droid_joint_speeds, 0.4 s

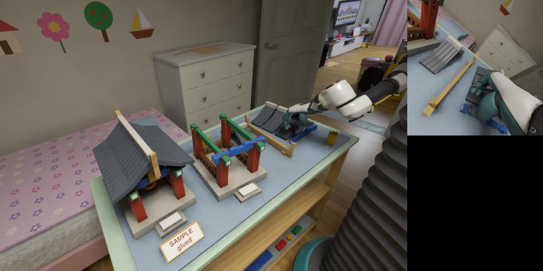R joints -41 25 117 -25 -70 92, 197 -422 88, 4 -8 -100, 41 -91 9, 29, tips 15 25 124, 23 68 125, 6 69 125, -10 40 66, -22 40 59. Torso joints 435. Base. Camera 660 210 545, -12 -83 -55, -98 18 -7

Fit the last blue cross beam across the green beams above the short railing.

[-0.07, -0.05, -0.07, -0.10, 0.13, 0.06, 0.70, 0.000, 0.000, 0.000, 0.000, 0.000, 0.000, 0.000, 0.000, 0.000, 0.000, 0.000, 0.000, 0.000, 0.000, 0.000, 0.000, 0.000, 0.000, 0.000]
